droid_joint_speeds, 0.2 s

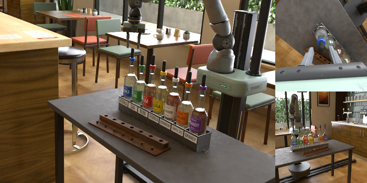R joints 31 20 4 101 -2 58 -79, 479 -231 363, 0 0 -100, -79 61 0, 42. Torso joints 588. Base. Camera 1641 1233 749, -60 -73 -32, -78 62 6

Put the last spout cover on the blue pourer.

[0.16, -0.20, -0.04, -0.21, 0.04, 0.41, -0.22, 0.27, -0.001, 0.000, 0.000, 0.00]
